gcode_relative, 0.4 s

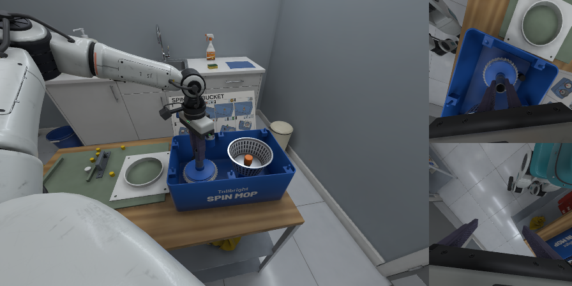R 301 -300 321, 0 0 -100, 0 100 0, 128. L 444 325 167, 0 0 -100, 29 96 0, 24. Base. Head 34 40. Camera 140 48 567, 63 43 -65, 56 -83 0

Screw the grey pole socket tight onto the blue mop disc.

T2 G91 G1 X0.0 Y0.0 Z0.0 A0.0 B0.0 C0.0 S39.3
